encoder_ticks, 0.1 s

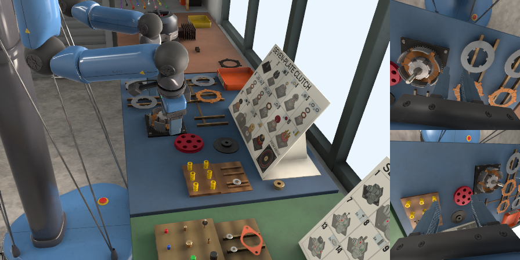R joints 23 -9 113 21 -110 -29, 359 -251 164, 3 35 -94, -22 92 34, 63. L joints -36 -10 104 0 -94 43, 316 46 94, 0 0 -100, -13 99 0, 24. Torso joints 832. Base. Camera 295 -1065 697, 13 81 -57, 99 -13 4
2307,1943,3336,2286,802,1719,63,1639,1930,3234,2044,979,2542,24,832,0,0,2048

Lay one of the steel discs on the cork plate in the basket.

2307,1943,3336,2286,802,1719,63,1684,1877,3219,2044,1047,2532,24,832,0,0,2048
